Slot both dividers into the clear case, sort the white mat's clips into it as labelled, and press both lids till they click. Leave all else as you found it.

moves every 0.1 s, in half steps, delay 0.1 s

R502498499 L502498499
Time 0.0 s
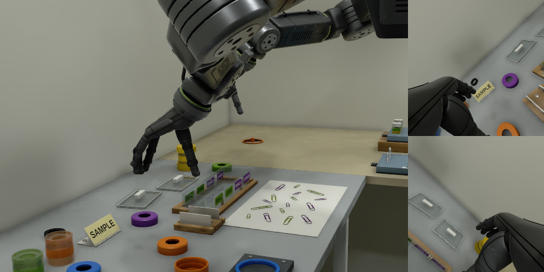C512 R509555574500600500408500539080t513490603i518589604m503590605r489590602l476588586e597504603 L484566482500600500592500461081t513510603i518411604m503410605r489410602l476412586e504500400

hold
Ri501500500r500491501l500498501
Rm501500500r500464495l502480506
Ri502500500m502500500r502446473l505455497
Rr502456456l506448473
Rl504467460
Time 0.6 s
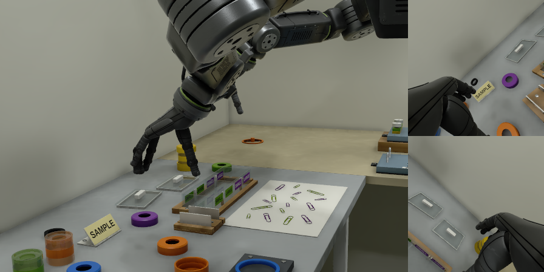C512 R509555575500600500408500539080t513490603i519589604m504590605r489554596l478566591e597504603 L484566482500600500592500461081t513510603i518411604m503410605r489410602l476412586e504500400

Rl501489468
Rl500500488 L502500499
Ri500499500r500501495l500501496
Rt500506501i500491501m500494500r500501496 L495494485
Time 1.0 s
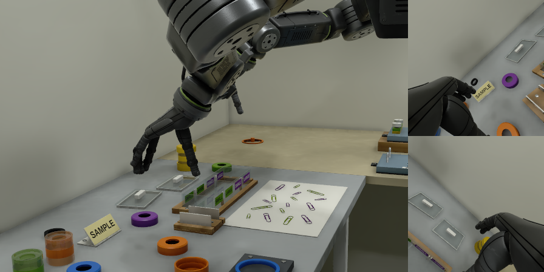C512 R509555575500600500408500539080t513489603i520589604m505590605r491533559l482532552e597504603 L484566482500600500592500461081t513510603i518411604m503410605r489410602l476412586e504500400

R502496499t500511501i500486501m500488500 L487486462
Rt500511501i500486501m500488500 L474476435
Rt500512500i500488500m500488500 L465468412
Rt500512500i500489500m500488500 L458464398
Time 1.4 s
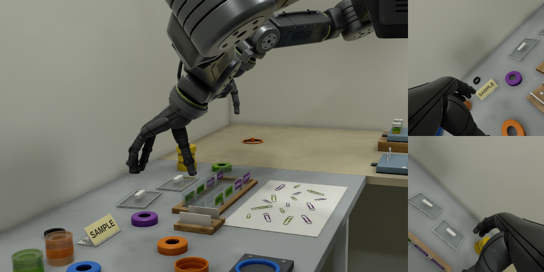C512 R509555575500600500408500539063t513500605i520574606m505578605r491534556l482533550e597504603 L481564476500600500592500461081t513510603i518411604m503410605r489410602l476412586e507496392

Rt500512500i500490500m500488500 L458462392
Rt500513500i500488500m500488500 L460464397
R502498499t500511500i500488500m500488500 L465468412
Rt500510500i500494500m500489500 L475476437
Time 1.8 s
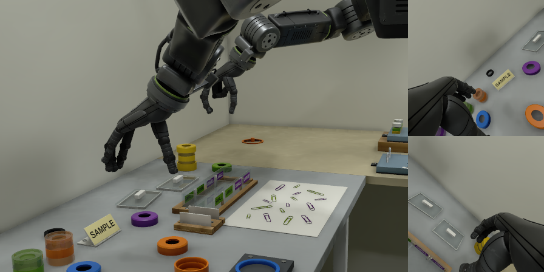C512 R509555574500600500408500539038t513513605i520562606m505565605r491534556l482533550e597504603 L475559460500600500592500461081t513510603i518411604m503410605r489410602l476412586e514488382

Rt500508500i500496500m500495500
Rt500503500m500496500 L496494486
Ri500498499
Rt501508497i499494498m500494498r500500499l501500499
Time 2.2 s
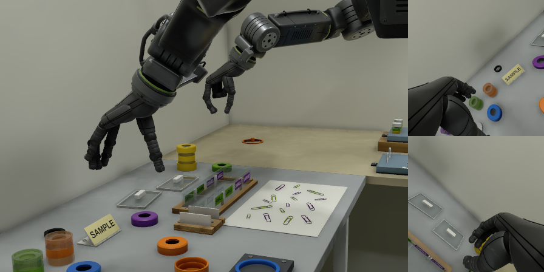C512 R509554574500600500408500539019t513523605i520555606m505556605r491534556l482533550e597504603 L471556452500600500592500461081t513510603i518411604m503410605r489410602l476412586e518484377

Rt500502500i500500499m500499500r501500500
Ri500501500m500501500
Ri501503501
R504498500r499500500 L504498500
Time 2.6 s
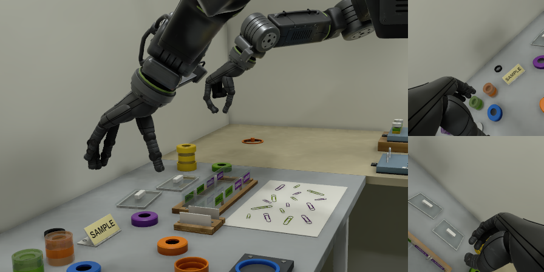C512 R509554574500600500408500539014t513526604i519553604m505553605r492534555l482533550e597504603 L471556452500600500592500461081t513510603i518411604m503410605r489410602l476412586e518484377

Rr499500500
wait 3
R500504496501496497500
R497512484502486495500
R490526469504474489500e477526484
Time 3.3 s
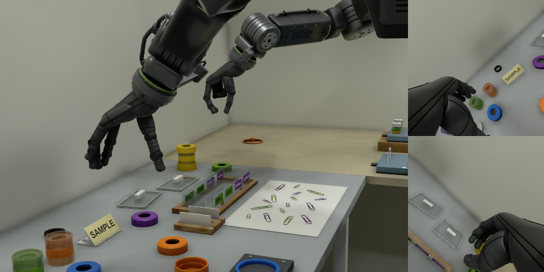C512 R510555574501600500408501538017t513525605i520554605m505554605r491534555l482533550e597503604 L471556452500600500592500461081t513510603i518411604m503410605r489410602l476412586e518484377

R484540452503458483500e467542473
R479552432503442479500e457558461
R478562415502428477500e449566449
R474568397501416479500e446574437
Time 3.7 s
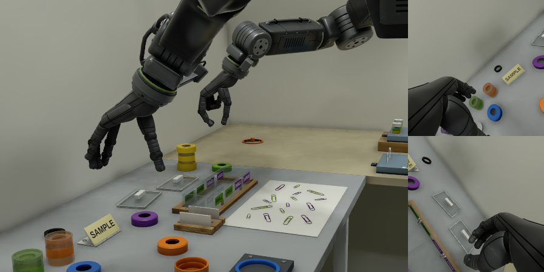C512 R507562566511599504401510514017t513525605i520554605m505554605r491534555l482533550e592509600 L471556452500600500592500461081t513510603i518411604m503410605r489410602l476412586e518484377

R475572381497408484500e446578424
R478570369493402490500e447578412
R480566359488400497500e453576405
R483558356483402506500e459570400
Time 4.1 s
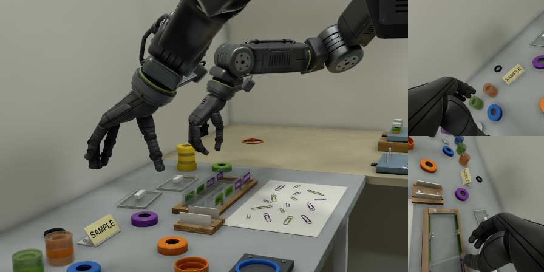C512 R502574546517598509410519462017t513525605i520554605m505554605r491534555l482533550e583522588 L471556452500600500592500461081t513510603i518411604m503410605r489410602l476412586e518484377

R486550358479408512500e466562399
R490540366477420517500e473552405
R492530380478432519500e479542413
R495522401481446520500e486532427
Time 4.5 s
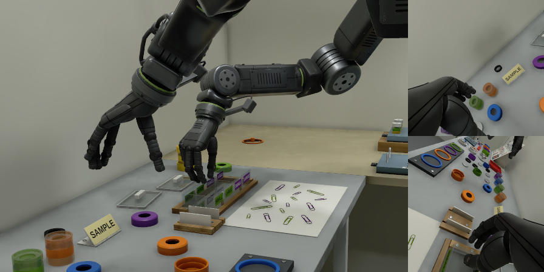C512 R499582523507600504440508420017t513525605i520554605m505554605r491534555l482533550e577533572 L471556452500600500592500461081t513510603i518411604m503410605r489410602l476412586e518484377

R498514426485462516500e490522445
R500506453490476511500e495514467
hold
hold
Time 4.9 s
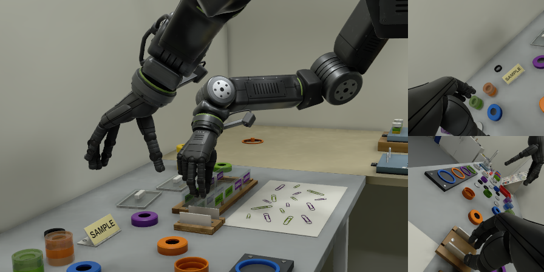C512 R498585510499600496459496409017t513525605i520554605m505554605r491534555l482533550e575537561 L471556452500600500592500461081t513510603i518411604m503410605r489410602l476412586e518484377

hold
hold
R503500501
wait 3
R502520504
R503538505
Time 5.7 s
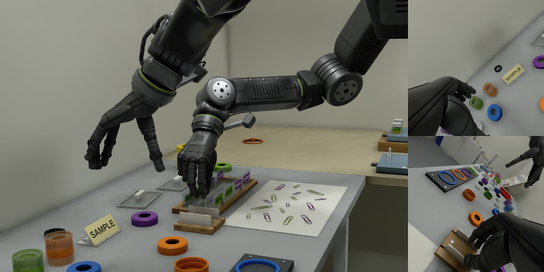C512 R498585509498600496459496409017t513525605i520554605m505554605r491534555l482533550e575538561 L471556452500600500592500461081t513510603i518411604m503410605r489410602l476412586e518484377

R504550505
R504546503
R503530501
hold
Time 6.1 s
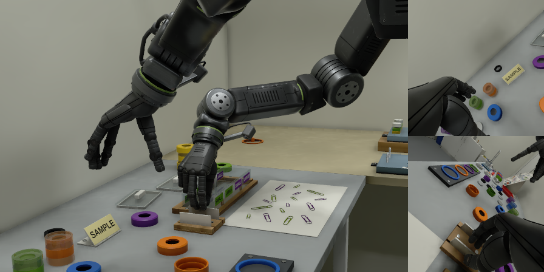C512 R498593510499600496459496409017t513525605i520554605m505554605r491534555l482533550e575538558 L471556452500600500592500461081t513510603i518411604m503410605r489410602l476412586e518484377

hold
hold
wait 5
Rt500506500i500495500m500495500
R503498501
